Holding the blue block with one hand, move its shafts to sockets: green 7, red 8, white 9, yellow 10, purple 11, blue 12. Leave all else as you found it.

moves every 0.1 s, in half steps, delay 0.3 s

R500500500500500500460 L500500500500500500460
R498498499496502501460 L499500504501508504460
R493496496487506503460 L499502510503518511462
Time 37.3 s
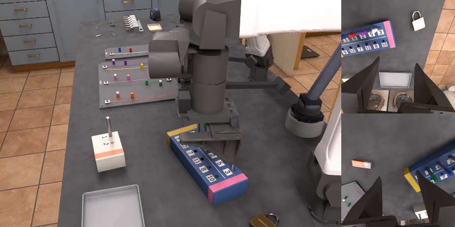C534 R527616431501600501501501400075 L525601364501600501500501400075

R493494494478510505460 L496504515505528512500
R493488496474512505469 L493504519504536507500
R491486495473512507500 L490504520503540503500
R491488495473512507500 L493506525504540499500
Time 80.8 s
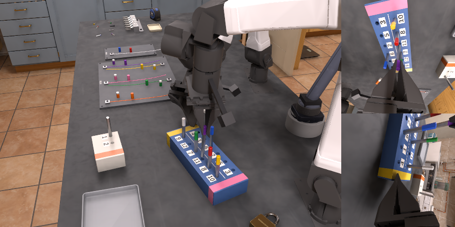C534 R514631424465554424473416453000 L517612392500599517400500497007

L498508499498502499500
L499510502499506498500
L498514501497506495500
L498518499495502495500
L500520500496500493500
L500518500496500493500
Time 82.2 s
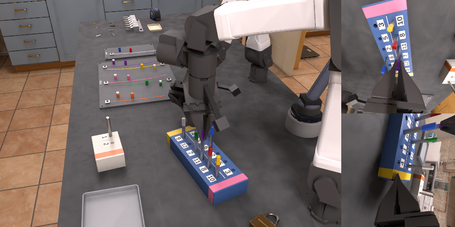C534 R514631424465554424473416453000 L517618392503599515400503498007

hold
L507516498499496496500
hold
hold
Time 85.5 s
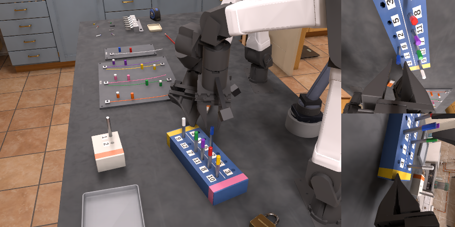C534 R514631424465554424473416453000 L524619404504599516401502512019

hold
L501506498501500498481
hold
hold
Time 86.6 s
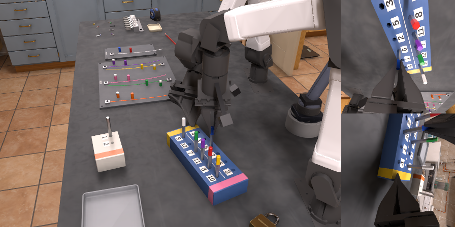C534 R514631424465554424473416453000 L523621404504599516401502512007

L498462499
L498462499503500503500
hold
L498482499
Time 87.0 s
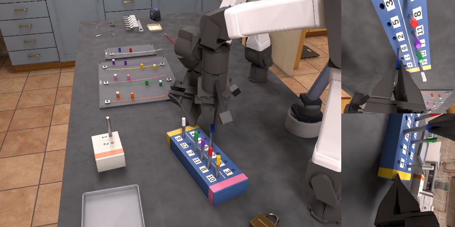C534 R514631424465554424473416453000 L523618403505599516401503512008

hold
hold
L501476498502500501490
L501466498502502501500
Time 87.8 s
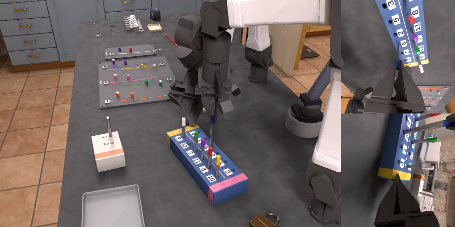C534 R514631424465554424473416453000 L523612403504599516401502514007

L446498510502518501500
L446502510502516501500
L459512508502512501500
L474520503502508499500
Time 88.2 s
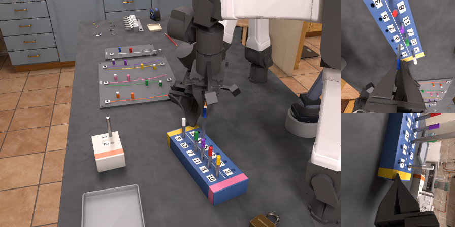C534 R514631424465554424473416453000 L516609405505598517404501527007

L487514501504504501500
L494504500
L500502500504500501500
L502500501
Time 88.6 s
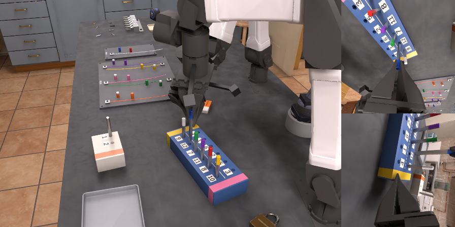C534 R514631424465554424473416453000 L510611406505598517405499532007

hold
hold
L498502501500504500500
L498510501499506498500
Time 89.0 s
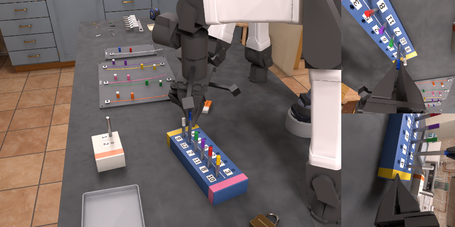C534 R514631424465554424473416453000 L510612406506598517405500532007

L498516501497504497500
L497520503497502495500
L498522501495500495500
L499522504495502495500
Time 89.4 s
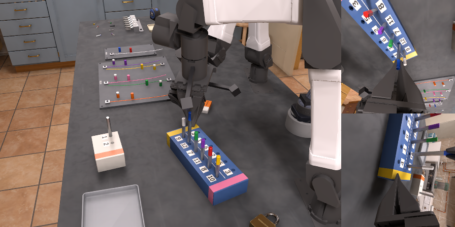C534 R514631424465554424473416453000 L510612406506598517406500535007

L498516501
hold
L498506499499500498500
hold
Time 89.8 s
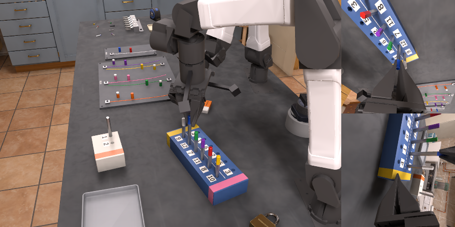C534 R514631424465554424473416453000 L510615407509599515406503535007

hold
L501512502501498502508
L502520501503496505500
L506534500503496503500
L508534500502496501500
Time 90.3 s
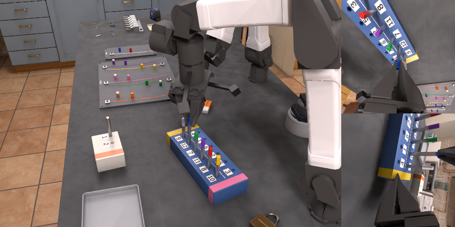C534 R514631424465554424473416453000 L510616407509599515406503534007

L509522498501498498500
hold
hold
L506504500500500500500
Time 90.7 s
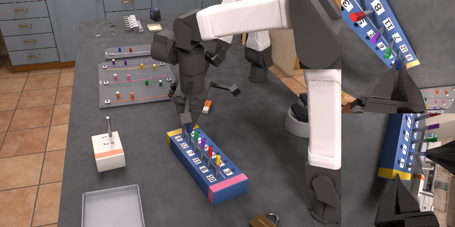C534 R514631424465554424473416453000 L510621406508598516405502532008

L502498501500500500510
L500496500500500500507
L502496501
hold
R574658586 L499494502
R567646582554506459500 L502480499
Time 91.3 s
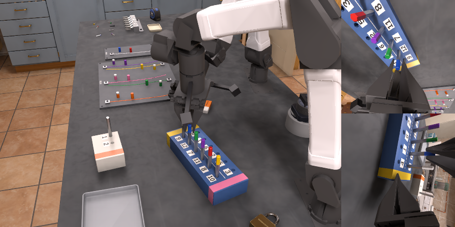C534 R514631424465554424473416453000 L510621406508599515405503532018

R559632574549506463500 L502460499
R548612560539506469500 L500442500503500503500
R539592548531504475500 L496432499507498504500
R531572533524502481500 L502438492516494500500
R521552522516502486500 L508446479528488495540
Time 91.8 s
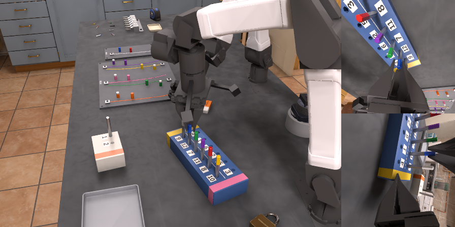C534 R513631424465554423473416453000 L511618406509599515405504532015

R512536518511502490500 L510452461533484494540
R510522511508502494500 L512458447534482497540
R507500506505500497500 L517466436532482496532
R502476507502500499500 L517472436531482494500
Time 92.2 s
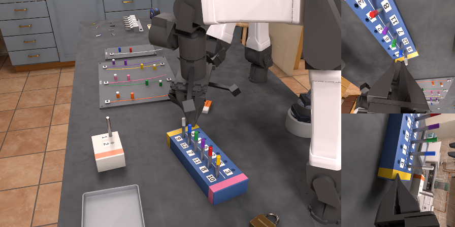C534 R513630424464553423473415454000 L511608403510596527404502527032

R505456512 L514480448524486494500
R505440520 L512486464516490496500
R514438535497498503500 L511492480509494498500
R522444549498498501500 L509494490
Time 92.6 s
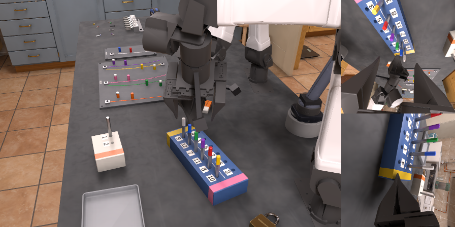C534 R514629425466555424472416453000 L512602392507588547401500515075

R527454553
R526466548501500498540 L507496498
R521478537501500498540
R516486527501500498540
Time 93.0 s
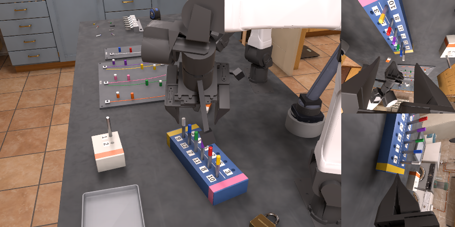C534 R516618432465553423473415454000 L512601388506586551401500511075

R512494518500500500540
hold
hold
hold
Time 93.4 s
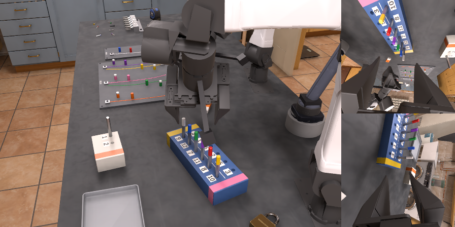C534 R519613437464553423473415455063 L512601388506586551401500511075

hold
hold
hold
hold
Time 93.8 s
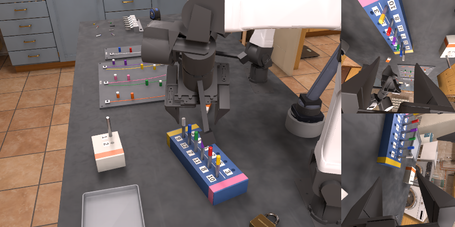C534 R519613438464552423473415455074 L512601388506586551401500511075

hold
hold
hold
hold
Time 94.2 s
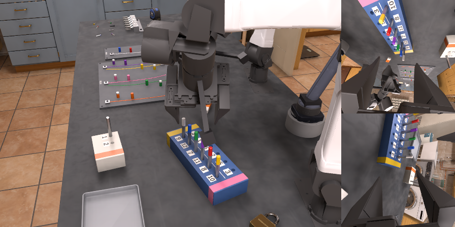C534 R519613438464552423473415455074 L512601388506586551401500511075

hold
